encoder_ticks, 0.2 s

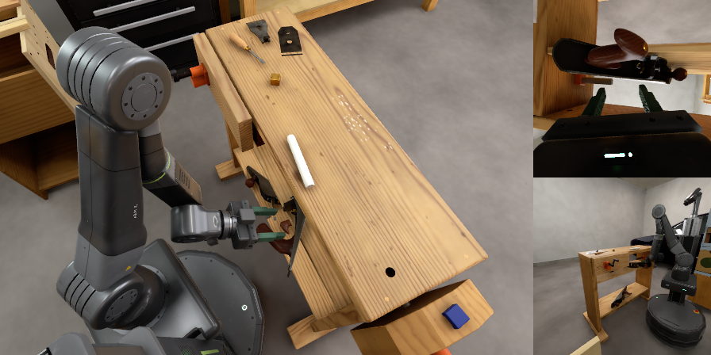R joints 75 40 131 46 -59 -16, -27 -382 709, -42 -80 -43, 91 -40 -15, 60. Torso joints 234. Camera -224 -199 1456, 37 -29 -88, -63 -78 -1
2904,2505,3542,2569,1382,1864,60,234

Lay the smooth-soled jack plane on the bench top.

3024,2483,3596,2241,1413,1957,85,234
